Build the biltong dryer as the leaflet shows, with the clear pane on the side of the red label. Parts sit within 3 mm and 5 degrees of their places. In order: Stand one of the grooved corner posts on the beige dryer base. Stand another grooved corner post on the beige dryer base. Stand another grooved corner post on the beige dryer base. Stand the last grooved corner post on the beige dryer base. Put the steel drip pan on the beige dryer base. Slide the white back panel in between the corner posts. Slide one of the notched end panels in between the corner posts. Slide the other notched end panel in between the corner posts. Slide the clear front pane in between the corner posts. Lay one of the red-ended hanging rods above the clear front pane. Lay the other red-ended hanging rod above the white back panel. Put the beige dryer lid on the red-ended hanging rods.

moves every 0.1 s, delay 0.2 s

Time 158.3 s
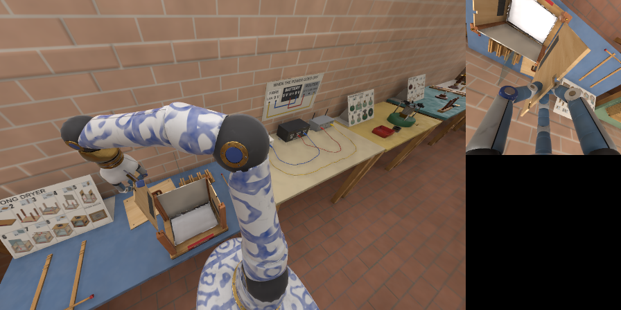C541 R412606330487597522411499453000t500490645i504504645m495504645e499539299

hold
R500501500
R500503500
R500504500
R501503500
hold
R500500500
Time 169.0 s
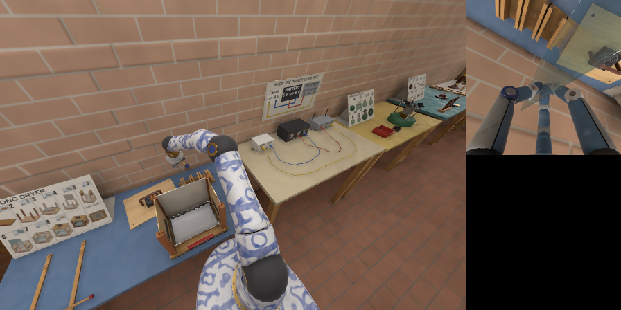C541 R413660412477588541410497456000t500492646i504505646m494505645e489577340

R500482500
R500489500501500500500
hold
hold
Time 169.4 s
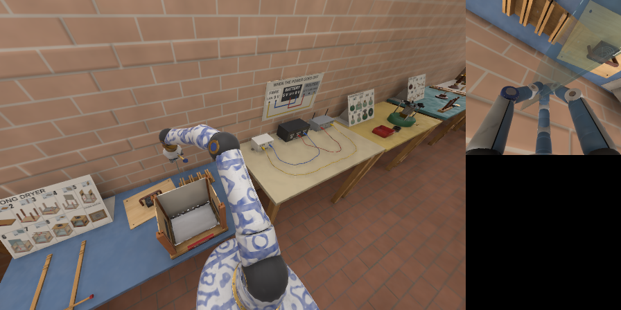C541 R413651412477588541410497456000t500492646i504505646m494505645e490574339

hold
Rt500528480i470479469
hold
R501500500
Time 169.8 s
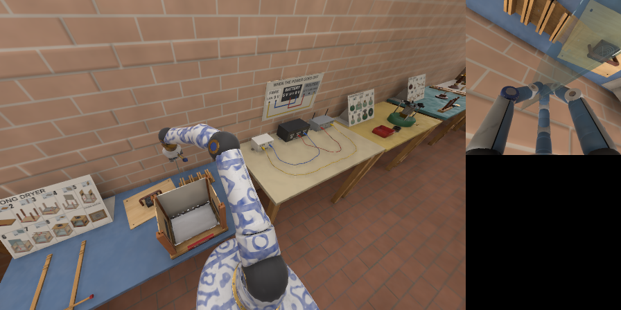C541 R413650412477588542410498456000t500492646i504505646m494505645e490573339

hold
hold
hold
R501486497500505500500
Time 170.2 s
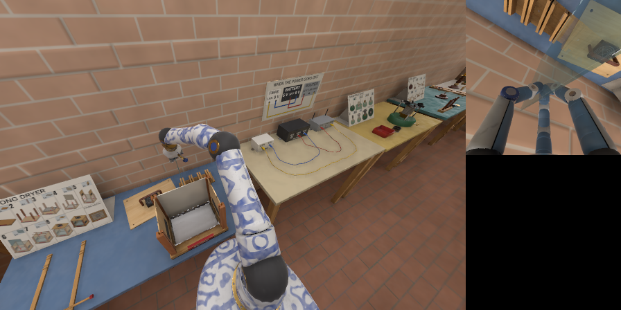C541 R413651412477588542410498456000t500492646i504505646m494505645e490573339

R502471494500510500500
R503455490500514500500e497482486
R505445488500518500500
R506440488500521499500
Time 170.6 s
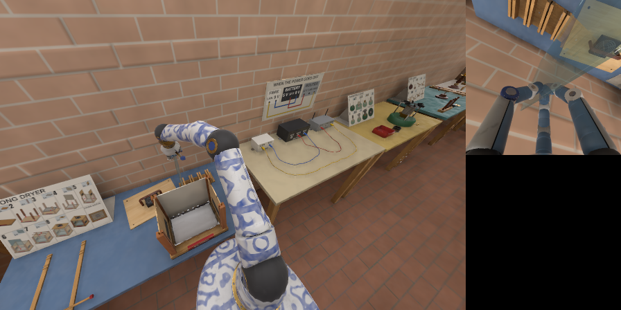C541 R414642410481588544406497465000t500492646i504505646m494505645e490570336

R504436487499521499500
R504437486499521499500
R507441483500522499500
R514461468500522499500i471479470
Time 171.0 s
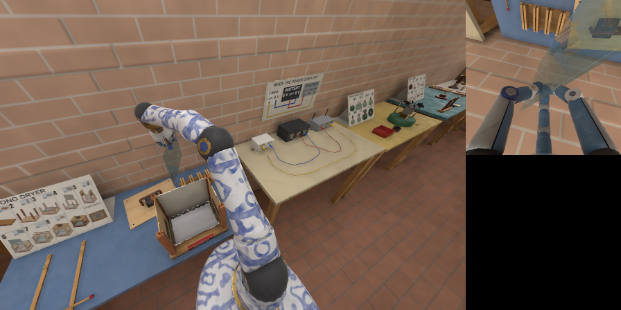C541 R416615405495588546400497495000t500492646i504505646m494505645e486562328

R521482452500522500500
R527493444500523499500e519468471
R527498442499522499500
R527500442499522499500
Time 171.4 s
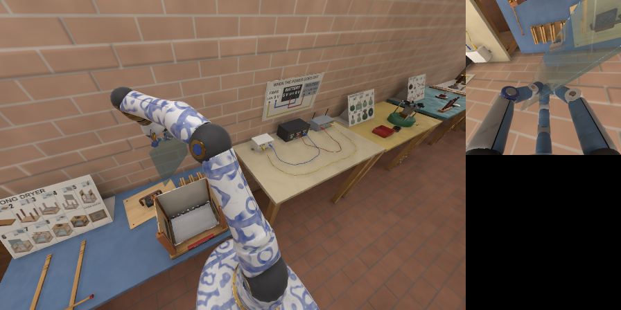C541 R423602388511588546404497528000t500492646i504505646m494505645e484554318

R527500442499522499500
R527499442498522499500
R527499443498522499500
R527500443498522499500
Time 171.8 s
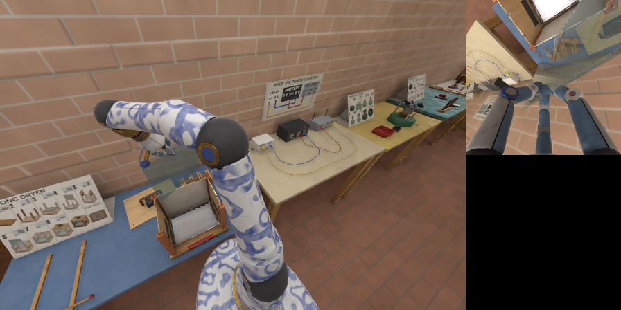C541 R435602363525588539418498557000t500492646i504505646m494505645e492543303

R526500443498522499500
R523500448499520499500t500529479
R520500455499517499500
R514503469498512499500
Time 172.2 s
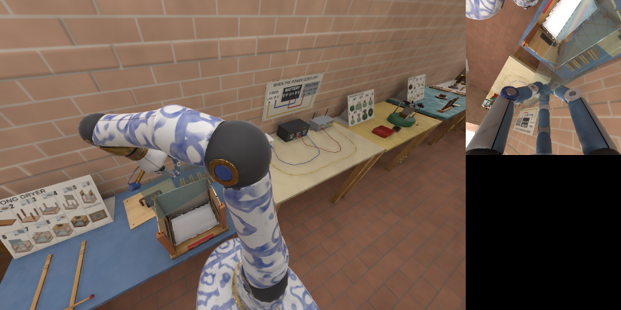C541 R447602337537589528440499580000t500492646i504505646m494505645e498537290

R508506483498507499500
R503508493
R500508498i472479471
R500505499
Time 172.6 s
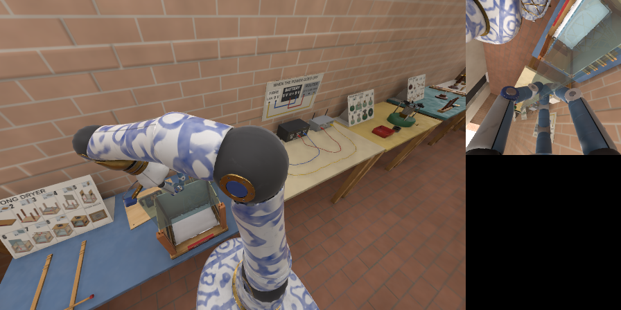C541 R452604325541588522453500588000t500492646i504505646m494505645e501535283

hold
hold
hold
hold
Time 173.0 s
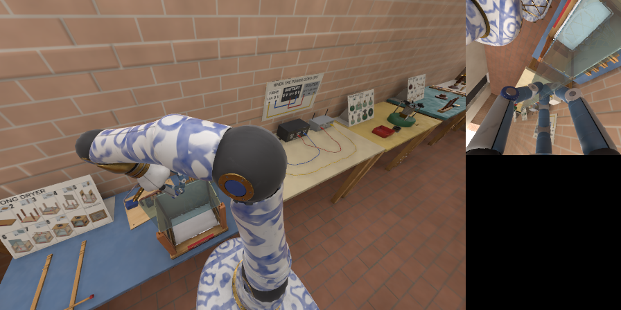C541 R452606325541589521453501588000t500492646i504505646m494505645e501535283

hold
hold
R500500501
R500502501
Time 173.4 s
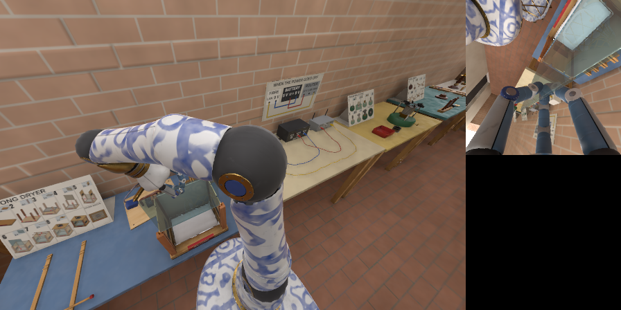C541 R452606325541589521453501588000t500492646i504505646m494505645e501535283

R500503500
R501502500
R501501500
R500500500
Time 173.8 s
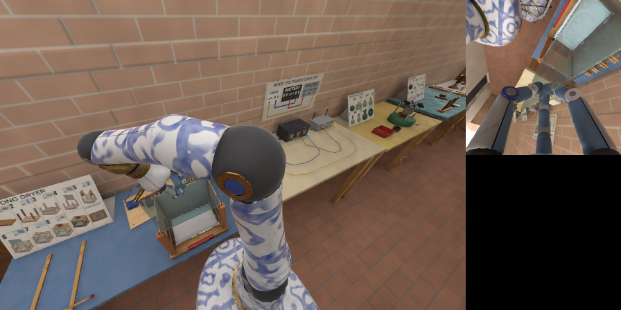C541 R452607325541588521453501588000t500492646i504505646m494505645e501535284

R500502500
R500504500
R500505500
R500505500
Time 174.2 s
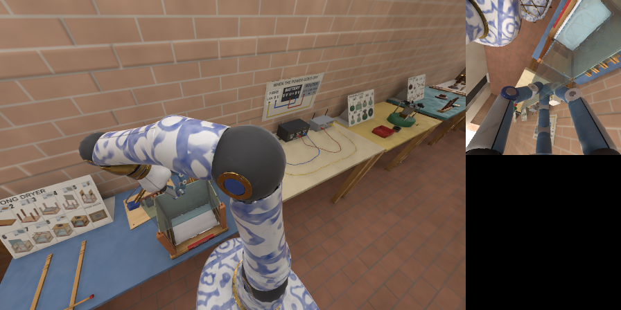C541 R452608325541589521453501588000t500492646i504505646m494505645e501535284

R500505500
R500504500
R500502500
hold
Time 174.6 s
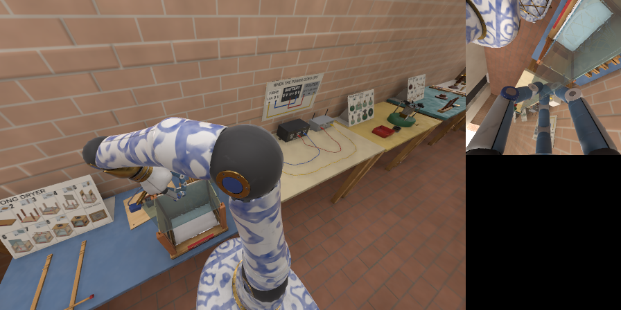C541 R452611325542588521453501588000t500492646i504505646m494505645e500535284

hold
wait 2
R500506499
R500513499
R500517499t501529478i472479472
